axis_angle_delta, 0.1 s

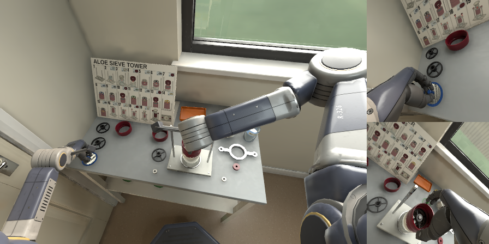R 423 -65 175, 0 1 -100, 97 -26 -1, 78, tips 15 -1 124, 24 91 125, 6 92 125, -10 43 56, -22 42 51. L 469 386 23, 0 0 -100, -97 -26 0, 6, tips 15 -35 125, 24 -55 126, 7 -57 126, -10 -40 66, -22 -39 59. Base. Head -5 52. Camera 109 -6 683, 62 -6 -79, -9 -100 0

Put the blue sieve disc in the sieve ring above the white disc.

right position: 1.3 -1.3 2.4; rotation: -0.04 -0.12 0.99 1.5; gripper: 8.8; thumb: 0.0 -0.3 0.0; index: 0.0 0.7 0.0; middle: 0.0 0.6 0.0; ring: 0.1 -0.3 0.5; little: 0.0 -0.2 0.4
left position: 0.0 0.1 0.0; gripper: 0.0; thumb: 0.0 -0.1 -0.1; index: 0.0 0.3 0.0; middle: 0.0 0.1 0.0; ring: 0.0 0.0 0.0; little: 0.1 0.0 0.0
base: 0.0 0.0 0.0
